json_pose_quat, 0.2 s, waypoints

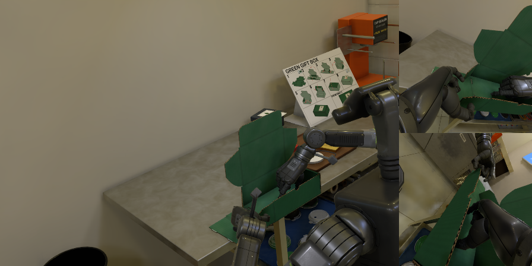R 536 -126 16, 27 1 -96, -2 100 0, 51, tips 11 2 125, 14 92 126, 6 44 72, -10 41 64, -22 40 59. L 493 72 56, 23 -85 -47, -97 -25 0, 40, tips 15 -9 115, 15 -85 117, 6 -44 75, -10 -40 67, -21 -39 60. Base. Camera -532 926 914, 77 -51 -38, -60 -79 -14
{"right": {"position": [0.536, -0.126, 0.016], "rotation": [0.135, -0.008, 0.991, 0.003], "gripper": 0.051, "thumb": [0.011, 0.002, 0.125], "index": [0.014, 0.092, 0.126], "middle": [0.006, 0.044, 0.072], "ring": [-0.010, 0.041, 0.064], "little": [-0.022, 0.040, 0.059]}, "left": {"position": [0.493, 0.072, 0.056], "rotation": [0.314, 0.679, -0.523, 0.408], "gripper": 0.040, "thumb": [0.015, -0.009, 0.115], "index": [0.015, -0.085, 0.117], "middle": [0.006, -0.044, 0.075], "ring": [-0.010, -0.040, 0.067], "little": [-0.021, -0.039, 0.060]}, "base": [0.000, 0.000, 0.000]}

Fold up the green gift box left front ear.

{"right": {"position": [0.535, -0.128, 0.005], "rotation": [0.128, -0.008, 0.992, 0.001], "gripper": 0.057, "thumb": [0.015, -0.002, 0.125], "index": [0.016, 0.095, 0.126], "ring": [-0.010, 0.041, 0.063]}, "left": {"position": [0.516, 0.066, 0.056], "rotation": [0.324, 0.666, -0.540, 0.400], "gripper": 0.041, "thumb": [0.014, -0.009, 0.115], "index": [0.015, -0.085, 0.116]}}
